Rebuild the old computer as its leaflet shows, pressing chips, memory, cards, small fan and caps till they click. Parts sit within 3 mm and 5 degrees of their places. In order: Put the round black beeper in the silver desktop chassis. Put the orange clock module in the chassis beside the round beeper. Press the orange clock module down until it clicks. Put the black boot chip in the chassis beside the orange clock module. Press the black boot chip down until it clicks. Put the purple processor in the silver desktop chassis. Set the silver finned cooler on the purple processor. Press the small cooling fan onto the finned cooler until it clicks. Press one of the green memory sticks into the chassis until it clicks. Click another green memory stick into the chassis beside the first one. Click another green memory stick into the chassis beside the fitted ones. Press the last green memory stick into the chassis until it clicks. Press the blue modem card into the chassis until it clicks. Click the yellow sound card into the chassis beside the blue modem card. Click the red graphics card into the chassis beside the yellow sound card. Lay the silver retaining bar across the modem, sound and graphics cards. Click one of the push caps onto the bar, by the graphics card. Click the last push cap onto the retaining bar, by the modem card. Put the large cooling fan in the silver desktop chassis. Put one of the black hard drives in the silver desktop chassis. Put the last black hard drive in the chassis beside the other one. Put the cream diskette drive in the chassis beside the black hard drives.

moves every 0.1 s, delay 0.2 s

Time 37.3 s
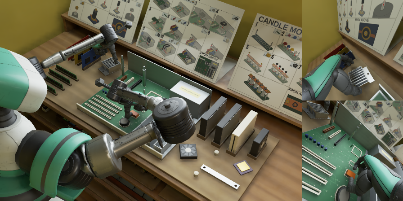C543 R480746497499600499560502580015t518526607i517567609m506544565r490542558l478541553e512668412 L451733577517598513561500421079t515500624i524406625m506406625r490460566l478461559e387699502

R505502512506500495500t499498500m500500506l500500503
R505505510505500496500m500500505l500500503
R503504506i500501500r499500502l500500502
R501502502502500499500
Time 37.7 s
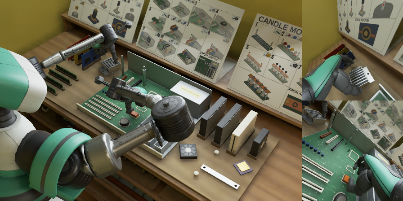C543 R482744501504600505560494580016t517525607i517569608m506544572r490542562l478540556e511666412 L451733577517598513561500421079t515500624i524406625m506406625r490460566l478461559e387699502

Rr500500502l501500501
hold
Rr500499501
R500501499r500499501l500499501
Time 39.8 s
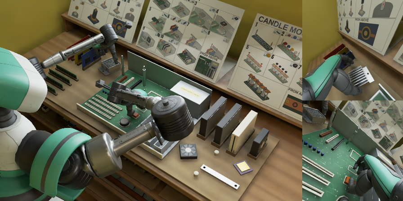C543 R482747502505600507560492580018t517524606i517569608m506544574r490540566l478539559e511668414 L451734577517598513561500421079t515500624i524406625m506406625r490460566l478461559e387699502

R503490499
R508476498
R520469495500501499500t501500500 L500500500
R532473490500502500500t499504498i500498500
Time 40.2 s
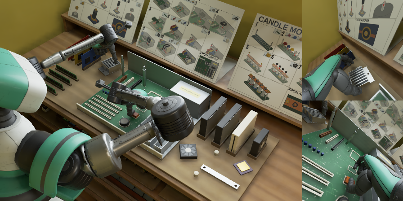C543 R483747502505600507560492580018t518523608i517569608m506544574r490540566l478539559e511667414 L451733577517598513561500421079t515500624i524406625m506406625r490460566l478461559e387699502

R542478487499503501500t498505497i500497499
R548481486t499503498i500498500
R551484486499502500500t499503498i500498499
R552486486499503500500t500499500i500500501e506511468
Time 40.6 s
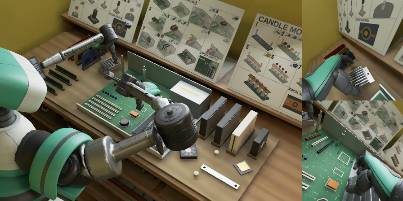C543 R494736499505600507562492578016t518525607i517568607m506544574r490540566l478539559e514665402 L451733577517598513561500421079t515500624i524406625m506406625r490460566l478461559e387699502

R551487485499503501500t500500499i500498500e504512473
R551488485499502501500t500499501i500501501e503512476
R552490485499502500500i500501500e502511480
R552490486499503500500e501508485
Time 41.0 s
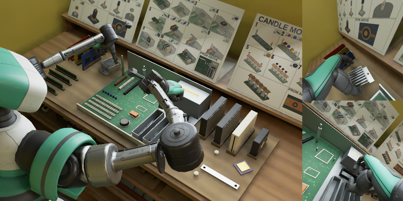C543 R515730494504600506564493576014t517526606i517567608m506544574r490540566l478539559e516669389 L451733577517598513561500421079t515500624i524406625m506406625r490460566l478461559e387699502

R552492485498503501500e501508489
R552492486
R552494485499502501500
R552494485499503500500
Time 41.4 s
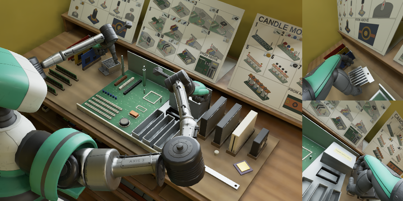C543 R533726489503600504567495574014t517526607i517568608m506544574r490540566l478539559e517673382 L451733577517598513561500421079t515500624i524406625m506406625r490460566l478461559e387699502

R552495485499503500500
R552496486499503500500
R553498486499503501500
R553499486
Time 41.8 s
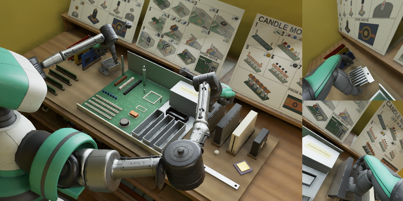C543 R557723483502600502569497572015t517526607i517568608m506544574r490540566l478539559e517674381 L451733577517598513561500421079t515500624i524406625m506406625r490460566l478461559e387699502

R552500486500502500500
R551501486500503500500
R545503487
R536503490499502500500
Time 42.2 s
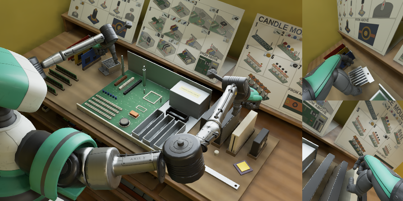C543 R579723477501600501571499570015t517526607i517568608m506544574r490540566l478539559e517673387 L451733577517598513561500421079t515500624i524406625m506406625r490460566l478461559e387699502

R525503493
R516502496
R509502498
R505500499
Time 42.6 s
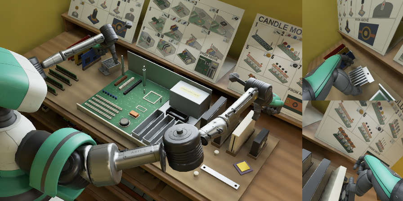C543 R594724473500600500573500568015t517526607i517568608m506544574r490540566l478539559e517675396 L451734577517598513561500421079t515500624i524406625m506406625r490460566l478461559e387699502

hold
R500499500
hold
hold
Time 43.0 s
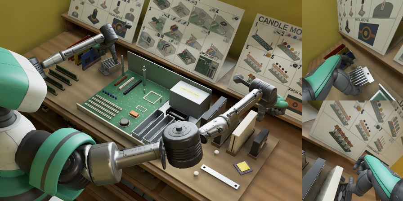C543 R597725473501600500574500568015t517526607i517568608m506544574r490540566l478539559e517676399 L451733577517598513561500421079t515500624i524406625m506406625r490460566l478461559e387699502

hold
R500505500
R500512499500501501500
R500521499
R500526499500500500500e502505501
R500529500499499500500e499503503
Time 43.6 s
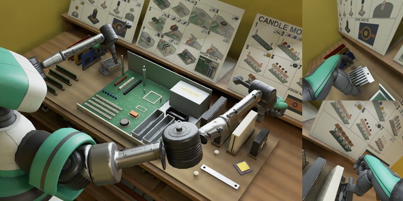C543 R597727472500600500574500567015t517526607i517568608m506544574r490540566l478539559e517676399 L451733577517598513561500421079t515500624i524406625m506406625r490460566l478461559e387699502

R500527500e499504504
R500524499499499501500e500507506
R501518500e500506506
R501514500499500501500e498503508
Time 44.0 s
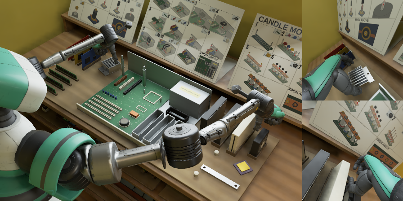C543 R597738472500600499574501568015t517526607i517568608m506544574r490540566l478539559e518679400 L451734576517598513561500421079t515500624i524406625m506406625r490460566l478461559e387699502

R501513501499502500500
R501511502500503500500
R501510503501504499500
R501510502501505499500
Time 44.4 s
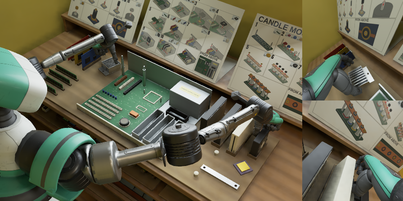C543 R598745472499600498574502567015t517526607i517568608m506544574r490540566l478539559e517680403 L451734576517598513561500421079t515500624i524406625m506406625r490460566l478461559e387699502

R501509501501505499500
R501507501501505499500
R501506501501504499500
R500505501
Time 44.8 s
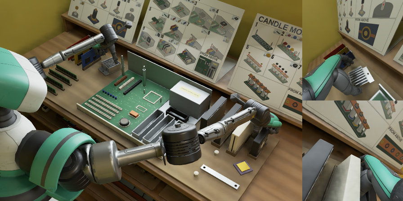C543 R598749473499600499578501563015t517526607i517568608m506544574r490540566l478539559e517682404 L451733577517598513561500421079t515500624i524406625m506406625r490460566l478461559e387699502

R500504500500502500500
R500503500
hold
hold
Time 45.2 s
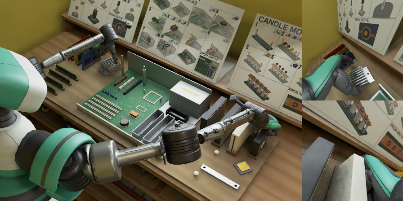C543 R598751473500600500580500559015t517526607i517568608m506544574r490540566l478539559e517682405 L451734577517598513561500421079t515500624i524406625m506406625r490460566l478461559e387699502

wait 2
Rt500505500i500495500
R500500500
Ri501495500
Ri501495500
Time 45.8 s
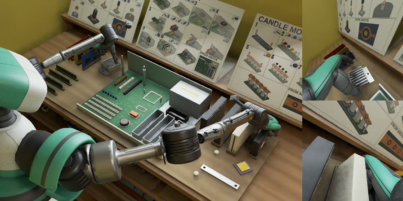C543 R598752473500600500581500559013t517527607i517567608m506544574r490540566l478539559e517682405 L451734577517598513561500421079t515500624i524406625m506406625r490460566l478461559e387699502

Ri501495500
Rt500502500i500495500
Rt500503500i500495500
Rt500504500i500495500
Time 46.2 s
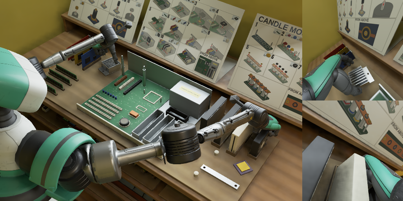C543 R598752473500600500581500559006t517531607i518560608m506544574r490540566l478539559e517682405 L451734577517598513561500421079t515500624i524406625m506406625r490460566l478461559e387699502

Rt501501499i501498499
Rt501505496i501495496m500500498r500501498l501501498
Rt502508495i502491494m500500497r500500497
Rt501509495m500500497r500500497l501500497
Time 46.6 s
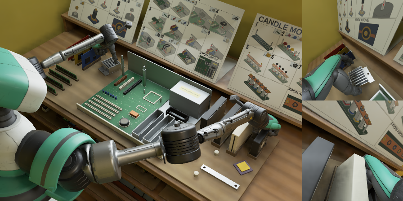C543 R598752473500600500581500559003t517532608i518558609m506544574r490540566l478539559e517682405 L451733577517598513561500421079t515500624i524406625m506406625r490460566l478461559e387699502

Rt501510495i502489494m500500497r500500497l500500498
Rm500500497r500500497l500500498
Rm500500497r500500497l501500498
Rm500500497r500500497l501501498
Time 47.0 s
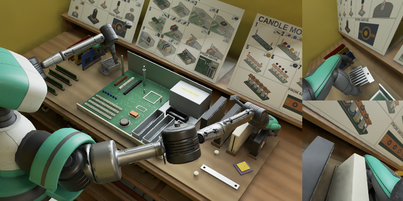C543 R598752473500600500581500559003t518533607i519558608m506544570r490540563l479539556e517682405 L451734577517598513561500421079t515500624i524406625m506406625r490460566l478461559e387699502

hold
Rm500500497r500501497l500500498
R500499500
R500497500500499500500m500500497l500501498
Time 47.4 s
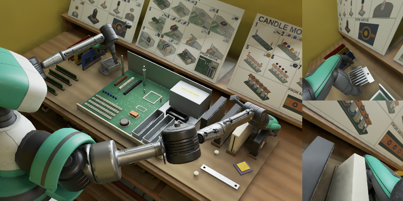C543 R598752473500600500581500559003t518533607i518558608m506544566r490540559l479540554e517682405 L451734577517598513561500421079t515500624i524406625m506406625r490460566l478461559e387699502

R500495500500498500500
R500493499500497500500m500501498r499501499l500501499
R499492498499496500500
R498490497499495500500
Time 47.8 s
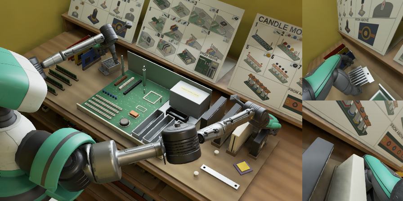C543 R598751474500600500580500560003t518533607i518558608m506544563r490541557l479541552e517682405 L451734577517598513561500421079t515500624i524406625m506406625r490460566l478461559e387699502

R498488497499494501500t500510494r500502499l500501499
R498487497499495501500
R498486498499496501500
R498484498500497500500
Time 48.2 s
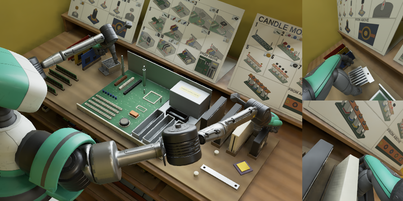C543 R598747473500600499576501565004t518533607i518558608m506545562r490542556l478541551e517681403 L451734577517598513561500421079t515500624i524406625m506406625r490460566l478461559e387699502

R499480499501499499500
R499477499
R500473500501501500500
R499470500
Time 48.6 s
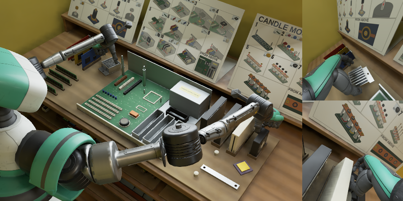C543 R598740472500600499573501568004t517533607i518558608m506545562r490543556l478542550e517679401 L451734577517598513561500421079t515500624i524406625m506406625r490460566l478461559e387699502

R499470500
R497471500
R486472504
R472473509500499500500
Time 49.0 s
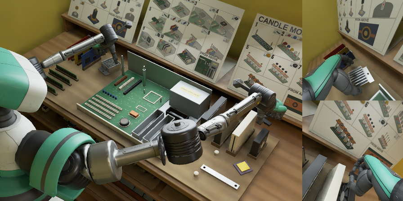C543 R597730472500600499574500568004t517533607i518558608m506545562r490543556l478542550e517675400 L451734577517598513561500421079t515500624i524406625m506406625r490460566l478461559e387699502

R458480513500498500500
R449488516500498500500
R445496517500498500500
R445500518500497500500
